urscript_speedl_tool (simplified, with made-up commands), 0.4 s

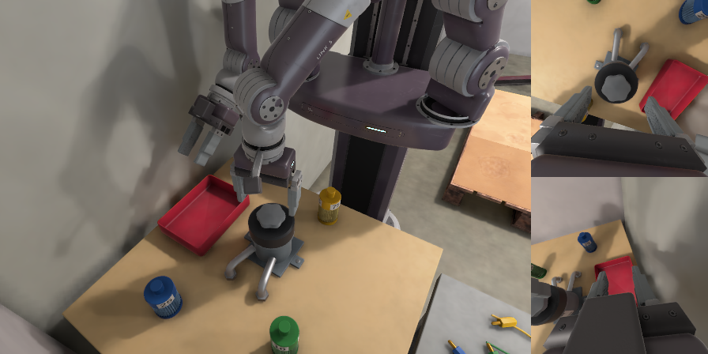R -182 446 522, -51 62 -59, -76 0 65, 44. L -22 461 397, -1 100 0, -93 -1 36, 94. Base. Camera 625, -4 71 70, 100 5 0

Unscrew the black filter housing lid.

right: speedl(in_tool([0.001, -0.001, -0.001, 0.00, 0.00, 0.00]), a=5)
right: rq_move(134)
left: speedl(in_tool([0.001, -0.004, 0.009, 0.00, 0.00, 0.00]), a=5)
left: rq_move(54)
set_base([0.000, 0.000, 0.000])
